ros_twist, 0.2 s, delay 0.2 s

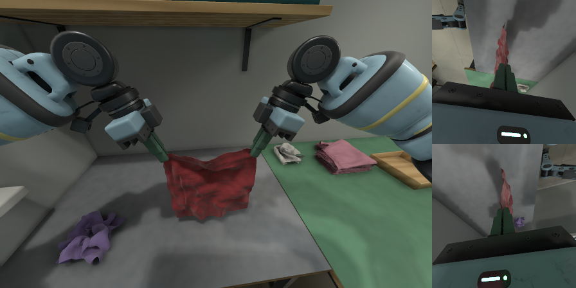R 502 -136 284, 0 35 -94, -100 0 0, 2. L 501 90 288, 0 -34 -94, 100 0 0, 2. Base. Head -6 34. Camera 222 -9 505, 82 -8 -57, -10 -99 0

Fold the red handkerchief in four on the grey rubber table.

right_twist: {linear: {x: 0.000, y: 0.000, z: 0.026}, angular: {x: 0.00, y: 0.00, z: 0.00}}
right_gripper: {position: 0.000}
left_twist: {linear: {x: -0.003, y: 0.000, z: 0.024}, angular: {x: 0.00, y: 0.00, z: 0.00}}
left_gripper: {position: 0.000}
cmd_vel: {linear: {x: 0.000, y: 0.000}, angular: {z: 0.00}}
head: {pan: 0.00, tilt: 0.00}
